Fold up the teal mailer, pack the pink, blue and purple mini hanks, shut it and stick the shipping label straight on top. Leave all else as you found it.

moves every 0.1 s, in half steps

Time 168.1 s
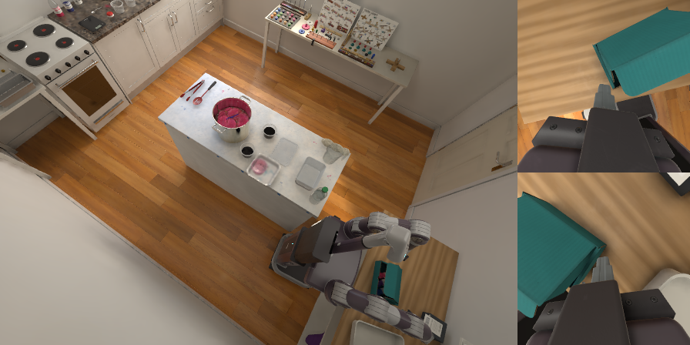C566 R753881183521593530537520410000e695781187 L751863258530591472417511446000e705746284

R559510554483416484500 L453484452536574492500
R559510554486418483500 L447500440528580497500
R540508543492444488500 L458506451517562501500
R520504530497472492500 L472504468508538501500
R511500524499486493500 L476500479504528500500
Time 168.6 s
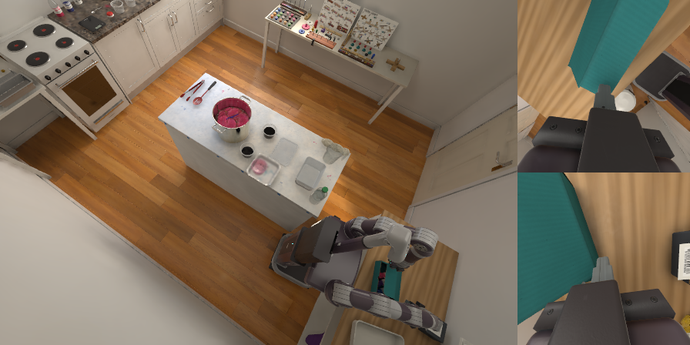C566 R767884195512595528587504451000e703791194 L740861245521596481403523509000e705741274

R509502524500488496500 L477500482504526500500
R510502522499488497500 L480502481504524500500
R513504521497488497500 L483504479504524500500
R512504523498488495500 L482502481506524501500
R516510544499492497500 L486500487504516502500e496504494
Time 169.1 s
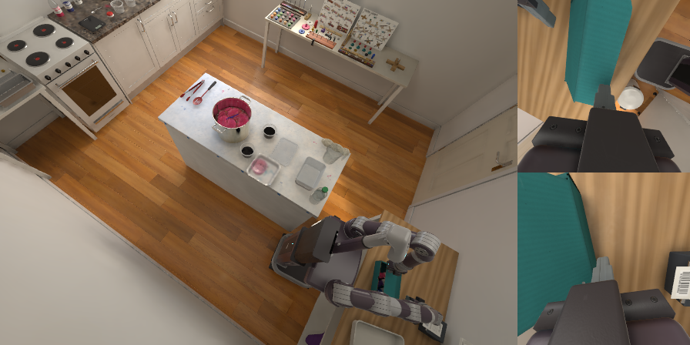C566 R770885201512595528592500461000e705794197 L735861240517597482408522533000e706741268

R523516573 L493498495500506500500e491508507
R516532579 Le491506511
R507536560
R497538538502500501500
R497524518
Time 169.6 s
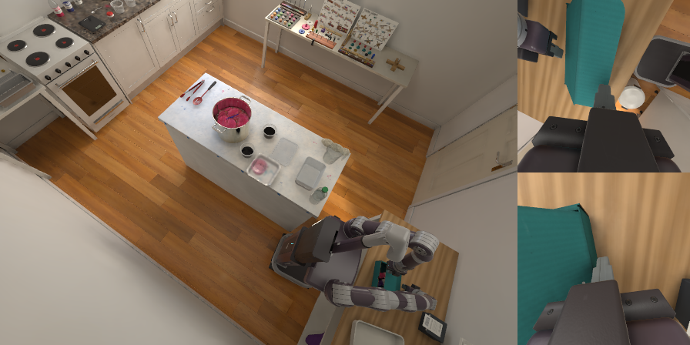C566 R774894217511595528593500462000e708803206 L734861240516597481409522535000e704741269

R497512507
hold
hold
hold
R495498502 L508506497504500500500
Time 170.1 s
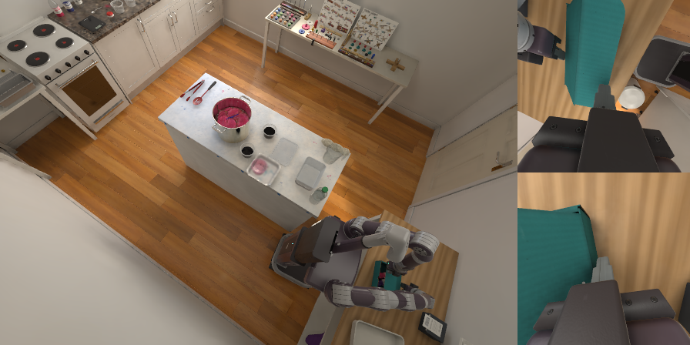C566 R774895218511595529593500462000e708804206 L734861239516597481409522535000e704741269

R490498502 L518514493507500499500
L513524495e521520476
L498528499
L486534507
R497492501 L485530504
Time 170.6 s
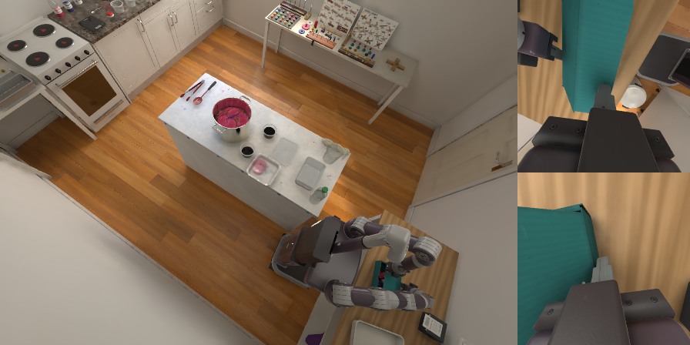C566 R773895218511595529593500462000e708803207 L736867239516597484409521536000e709746264

L489536504
L497536501
L505536498
L511534496
L513532495
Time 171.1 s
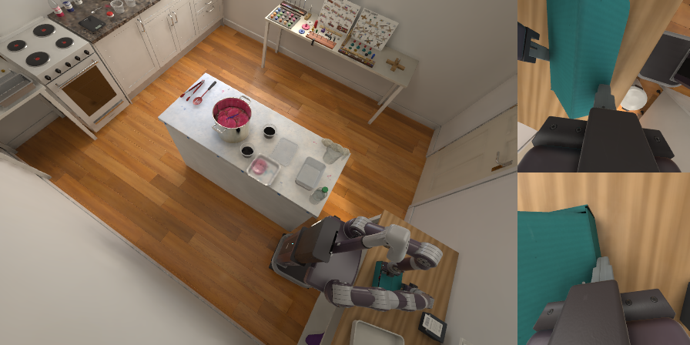C566 R773895219511595529593500462000e708803206 L736878239516597484409521536000e715754258

L511532494
L505534498
L496534500
L488534503502500501500
L484532506
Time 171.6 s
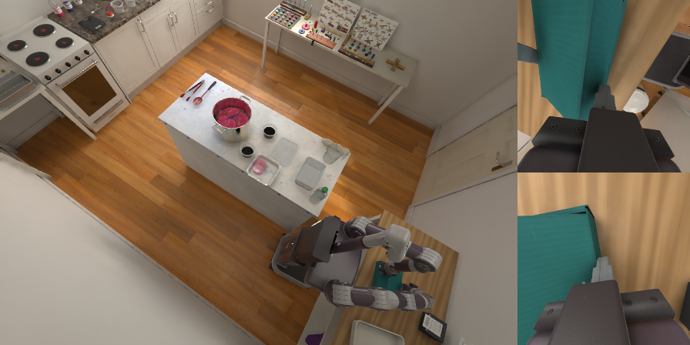C566 R773895219512595529593500462000e708803206 L736887239516598485409520536000e720762253

L481504509503500503500
L476466511506500507500
L482434505509500510500
R497496501498500499500 L500416496513500514500
R499482482490502498500 L530434480515500515500
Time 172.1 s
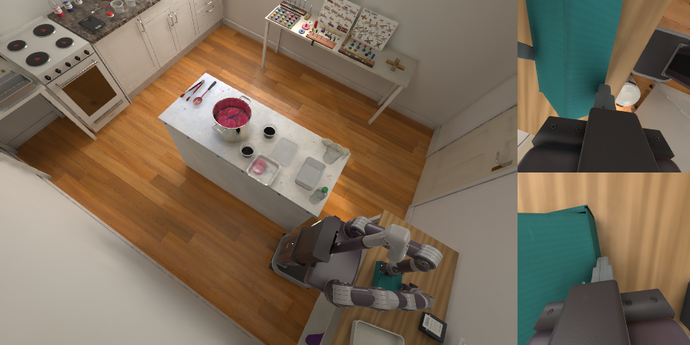C566 R772895219512595528593500462000e708802207 L733878240508599492408511537000e714753258

R502460455478506495500 L562472463515500515500
R499448432468510493500 L556512465510500511500
R493446416461514490500 L528542480505500504500
R495450415470524478500 L502558496502500501500
R504458421485536465500 L487564505
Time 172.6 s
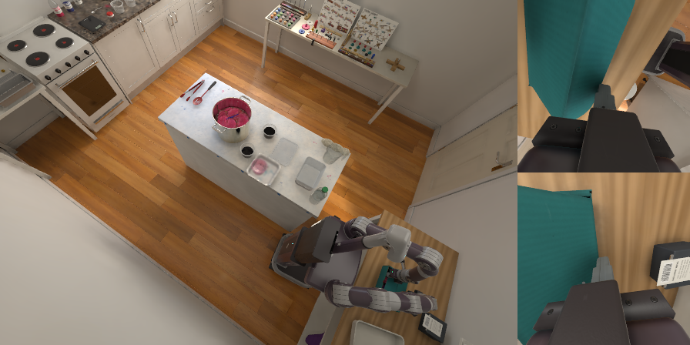C566 R773884201524597501586479453000e702787206 L743882234500600500407500538000e721761254

R512466422496542455500 L487552505
R516470422502544449500 L493534501
R516472422506542446500 L497522501
R515472424509540443500 L497518501
R515472424511540444500 L500510500
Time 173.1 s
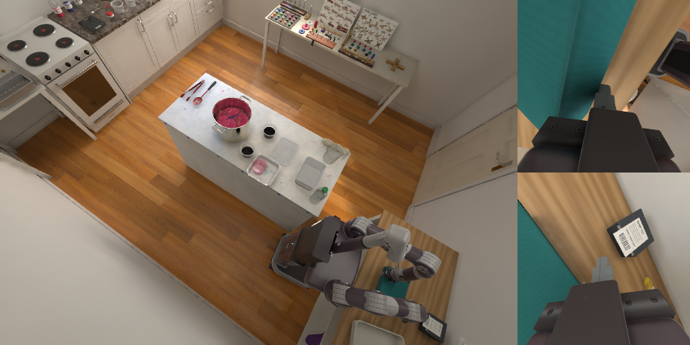C566 R777876180563576486544450425000e694781199 L741892234500600500407500538000e724769250

R515472426516542444510 L500504500500500500510
R510480446530546452507 L503476503500500500507
R503494473552550461500 L511438509500500500517
R500500489566552468506 L536434522
R498504499572550470510 L567456537500500500531
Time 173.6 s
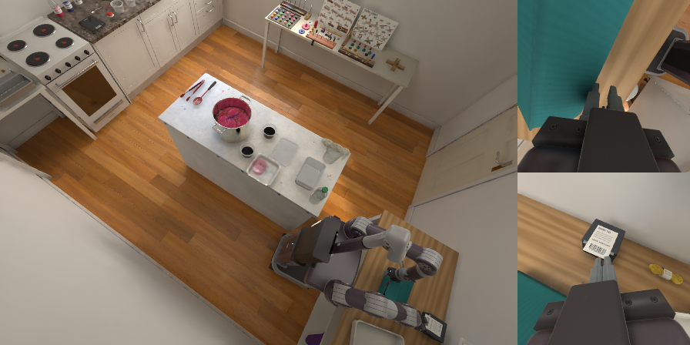C566 R780873168580555476487476404010e692786195 L745883236500600500407500538019e723762255

R499506502574550471500 L589474547
R500508500575550473505 L592480549
R500508500577548472500 L565484537
R497506501575548472505 L525492517
R496504500575548472500
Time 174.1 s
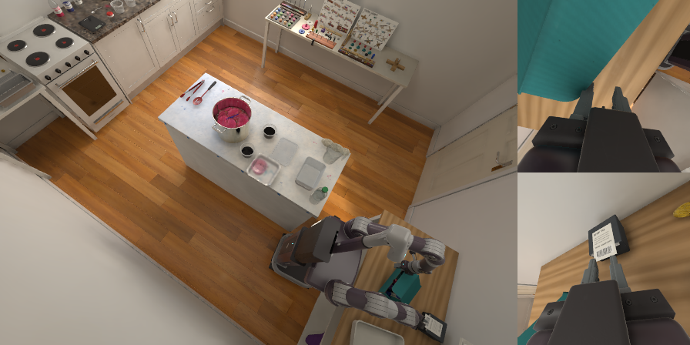C566 R780875168582551475448549430024e693789195 L763879246499600500407500538036e730762265

R496504500578546471505
R497506501578546471500
R500508500575544472500
R511520500564532469500
R521538496545514467500
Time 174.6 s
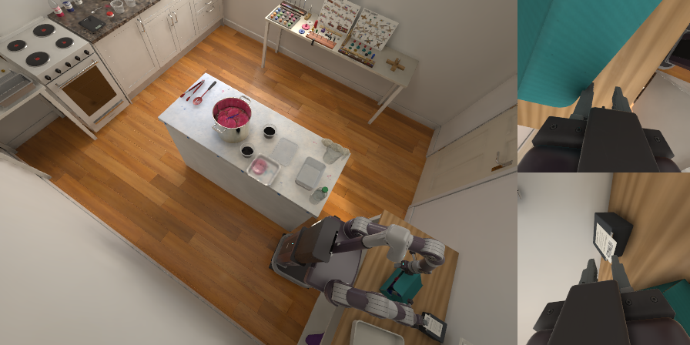C566 R781878168586545475454589502029e694794194 L763879246500600500407500538036e730762265

R528550495528500466500
R528552495514492467500
R520540498507492475500
R511522500504494485500
R504508500501496492500 L497498501
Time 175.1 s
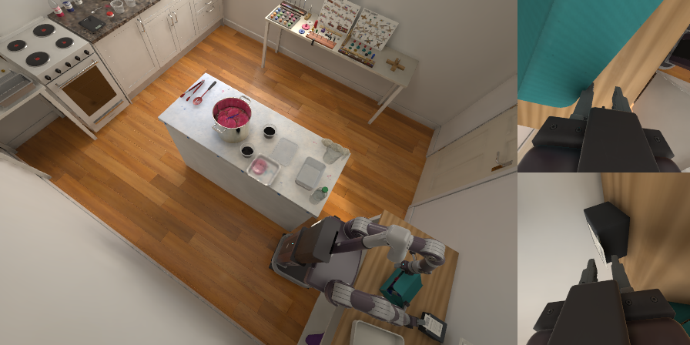C566 R788890167595527484476596515029e696817190 L763879245500600500407500538036e730762265

hold
R497498501
hold
hold
R497458488481506518489 L486478507496508494504
R497424477463510536483 L476456516495516487514
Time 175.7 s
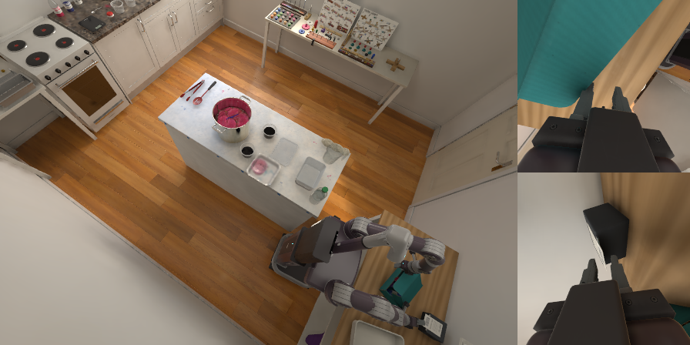C566 R788888166593530481471595511018e696812190 L762877246501600499408502540038e729760266

R497428492456492542500 L475436518490524478500
R502454512454472541497 L481426509488532473504
R507474520452456540500 L492438488491532475500
R509484525453446538500 L502458464493528480500
R509490525457440534500 L511480444495524487500
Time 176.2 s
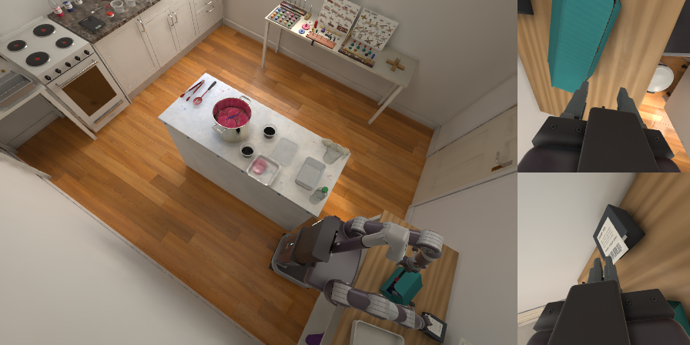C566 R789876168583554487445573460008e696794191 L759862245521597487425525561054e716746271

R510488528459436530492 L514492432497520492500
R506488531460434526500 L514496428497518492500
R504490532461432525500 L513494429497518492500
R499500532461430520500 L513494429497518492500
R497510533462426516500 L513496434496518494500
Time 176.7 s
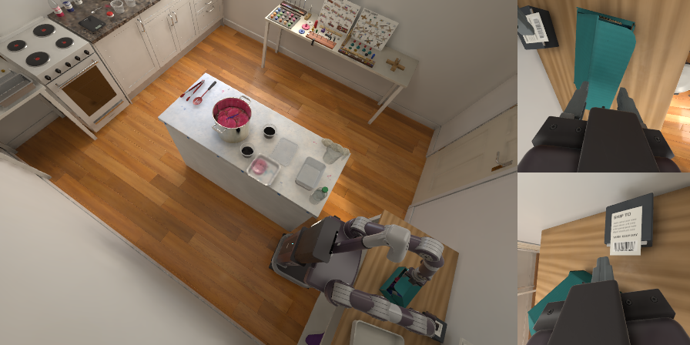C566 R792874176569572510474537411000e703786187 L763860226525595481439531573054e716750264

R496520535465424511500 L507498459497512497500
R495528537465424506500 L500498485
R494530539466422503500
R492532538471424501500
R491538535478436499500
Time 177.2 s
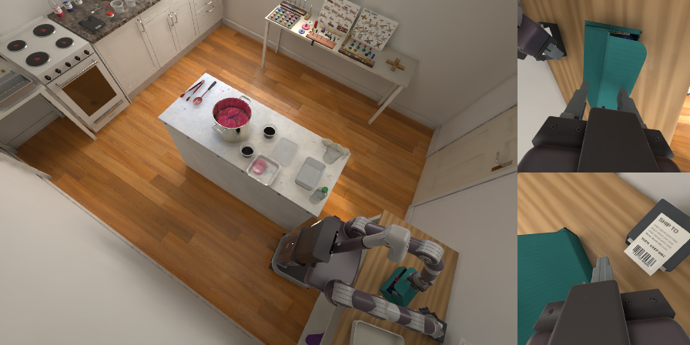C566 R791881185551581527535509407000e707796187 L764860220526594478443533576054e716752262

R491544531486452498500
R487546525493474497500
R485546520
R487532514
R492516509500500500500
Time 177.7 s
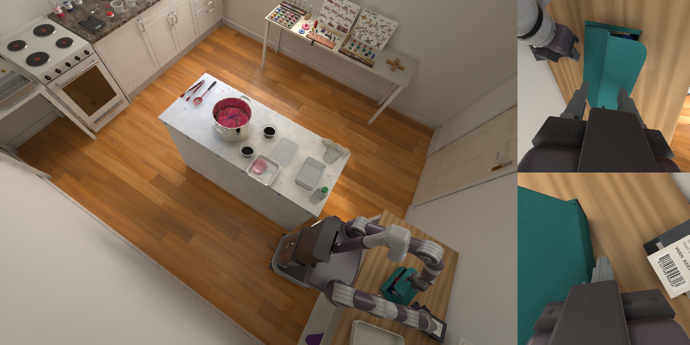C566 R788894192543584534561500421000e708806189 L764860220526594478443533575054e716752262

R496506505
hold
R497498501
hold
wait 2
R497498503
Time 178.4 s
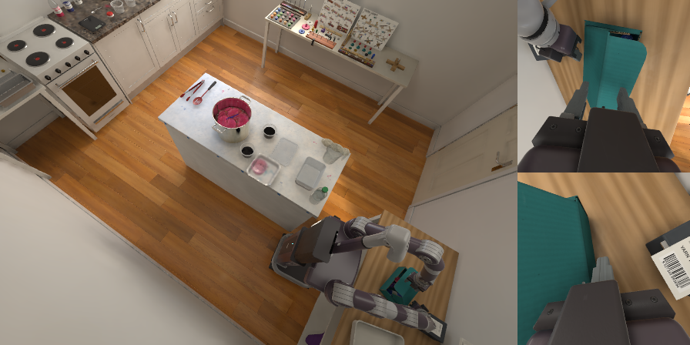C566 R788895192543584534561500421000e709806189 L764860220526594478443533575054e716752262

hold
hold
hold
R493496506 L498512499500498500500
R490496513 L499526497501498503500
R489498515500498500500 L499532497503498503500
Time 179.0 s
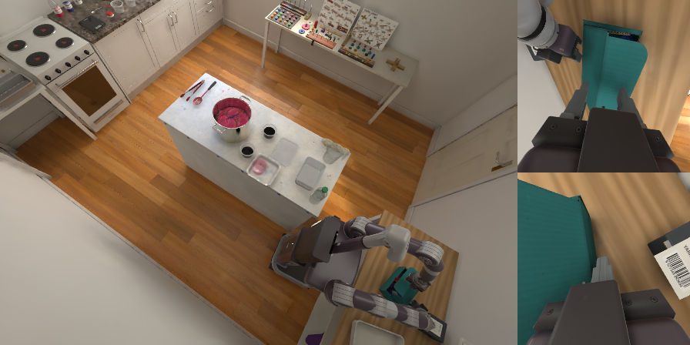C566 R787895194543584533561500421000e709804190 L764863220525594479442532575054e717754260

R488500512 L499530502503498503500
L497528503503500503500
L497528503503500503500
L497528501503500503500
R497498501 L498528499
